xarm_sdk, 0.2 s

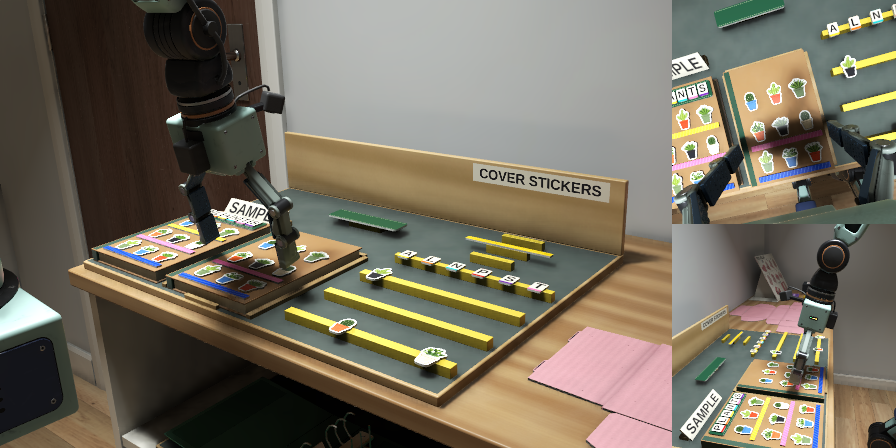R 435 150 58, 20 3 -98, 10 -99 -1, 132. Camera -84 -603 400, 63 71 -33, 73 -68 -6
arm.set_servo_cartesian([435.1, 149.7, 58.1, -179.7, -11.9, 5.9])
arm.set_gripper_position(815)

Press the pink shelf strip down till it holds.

arm.set_servo_cartesian([436.7, 149.8, 61.4, -179.7, -11.9, 5.9])
